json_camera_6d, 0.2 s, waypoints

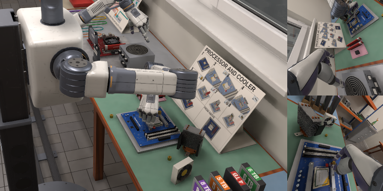R 31 119 1536, -8 83 55, -9 55 -83, 2, tips 14 34 125, 16 58 126, 7 44 65, -10 42 58, -22 41 52. L -18 -287 1784, 17 66 73, -68 -46 57, 65, tips 15 7 124, 15 -101 125, 6 -44 74, -10 -40 66, -21 -39 60. Camera 1008, 8 -82 -56
{"right": {"position": [0.031, 0.119, 1.536], "rotation": [0.993, 0.117, -0.034, -0.093, 0.548, -0.832], "gripper": 0.002, "thumb": [0.014, 0.034, 0.125], "index": [0.016, 0.058, 0.126], "middle": [0.007, 0.044, 0.065], "ring": [-0.010, 0.042, 0.058], "little": [-0.022, 0.041, 0.052]}, "left": {"position": [-0.018, -0.287, 1.784], "rotation": [-0.712, 0.595, -0.374, -0.682, -0.459, 0.569], "gripper": 0.065, "thumb": [0.015, 0.007, 0.124], "index": [0.015, -0.101, 0.125], "middle": [0.006, -0.044, 0.074], "ring": [-0.010, -0.040, 0.066], "little": [-0.021, -0.039, 0.060]}}

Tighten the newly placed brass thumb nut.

{"right": {"position": [0.032, 0.119, 1.536], "rotation": [0.851, 0.351, -0.391, -0.519, 0.444, -0.731], "gripper": 0.000, "thumb": [0.017, 0.043, 0.123], "index": [0.017, 0.050, 0.123], "middle": [0.007, 0.044, 0.064], "ring": [-0.010, 0.042, 0.058], "little": [-0.021, 0.041, 0.052]}, "left": {"position": [-0.018, -0.287, 1.785], "rotation": [-0.711, 0.595, -0.375, -0.683, -0.458, 0.569], "gripper": 0.064, "thumb": [0.015, 0.007, 0.124], "index": [0.015, -0.101, 0.125], "middle": [0.006, -0.044, 0.074], "ring": [-0.010, -0.040, 0.066], "little": [-0.021, -0.039, 0.060]}}
